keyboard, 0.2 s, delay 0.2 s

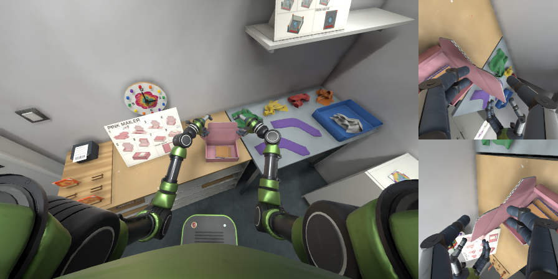R 171 659 540, -48 67 56, 35 73 -58, 65, tips 0 -42 146, 12 40 147, -12 40 147. L -5 657 535, 45 68 59, 32 -73 60, 65, tips 0 42 145, 12 -41 147, -12 -40 147. Base. Camera 1686, 0 83 55, 100 0 0

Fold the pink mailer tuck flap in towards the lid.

R> a2 f10 s3 i3 q5 l2 L> d3 f10 s2 i3 e5 j2
